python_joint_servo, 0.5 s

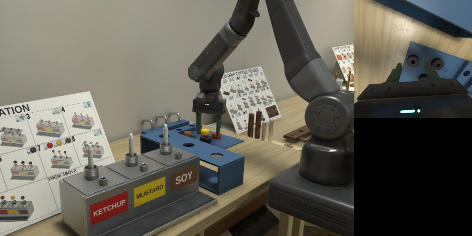R joints -4 39 98 1 43 -109, 505 -29 78, -1 1 -100, 92 39 0, 60. Torso joints 438. Base. Camera -300 997 503, 66 -70 -28, -73 -69 1
arm.servo_j([-0.076, 0.689, 1.709, 0.014, 0.748, -1.901])
arm.gripper.move(0.060)
torso.move(0.438)
base.move(0.000, 0.000, 0.000)

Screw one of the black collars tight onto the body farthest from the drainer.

arm.servo_j([-0.053, 0.728, 1.708, -0.001, 0.703, -1.927])
